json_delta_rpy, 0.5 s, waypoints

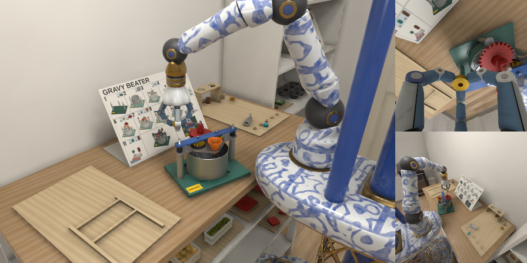R 434 257 1062, 2 0 -100, -95 -32 -1, 23, tips 0 -21 131, 16 10 131, -17 9 132. Base. Camera -210 878 1526, 59 -66 -47, -75 -66 0

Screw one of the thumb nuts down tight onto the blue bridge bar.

{"arm": {"position": {"x": -51.8, "y": 39.5, "z": 5.6}, "rotation": {"roll": 0.5, "pitch": 0.6, "yaw": 13.1}, "grip": 0.06, "thumb": {"thumb_x": 0.0, "thumb_y": 5.6, "thumb_z": -3.1}, "index": {"index_x": -8.5, "index_y": -3.6, "index_z": -4.4}, "middle": {"middle_x": 9.5, "middle_y": -5.6, "middle_z": -5.5}}, "base": {"forward": 0.1, "left": 0.1, "turn_left": 0.0}}
